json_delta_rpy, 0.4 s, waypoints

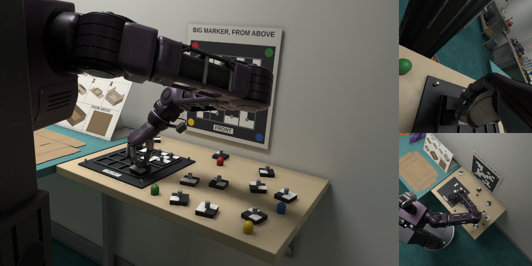R 350 -117 46, 20 7 -98, -61 79 -6, 5, tips 13 30 104, 20 48 105, 5 48 105, -8 35 50, -18 34 45. Base. Camera -483 -465 404, 94 21 -28, 23 -97 6

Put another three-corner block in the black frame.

{"arm": {"position": {"x": -2.1, "y": -0.8, "z": -7.6}, "rotation": {"roll": -2.1, "pitch": 5.2, "yaw": 0.0}, "grip": 0.00, "thumb": {"thumb_x": 0.2, "thumb_y": 4.9, "thumb_z": -1.3}, "index": {"index_x": -0.2, "index_y": -2.1, "index_z": -0.7}, "middle": {"middle_x": -0.1, "middle_y": -1.9, "middle_z": -1.0}, "ring": {"ring_x": -0.1, "ring_y": 0.2, "ring_z": 0.0}, "little": {"little_x": 0.3, "little_y": -0.2, "little_z": 0.1}}, "base": {"forward": 0.1, "left": -0.1, "turn_left": 0.0}}
